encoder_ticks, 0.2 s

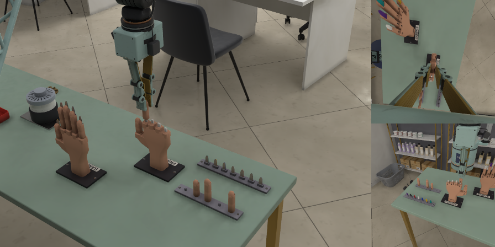R joints -10 35 98 0 48 -80, 800 137 1078, 0 0 -100, 100 0 0, 16. Torso joints 166. Camera -165 -738 1869, 66 50 -56, 58 -81 -3
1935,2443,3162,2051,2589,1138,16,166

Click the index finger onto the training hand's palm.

1934,2448,3168,2050,2576,1138,8,166
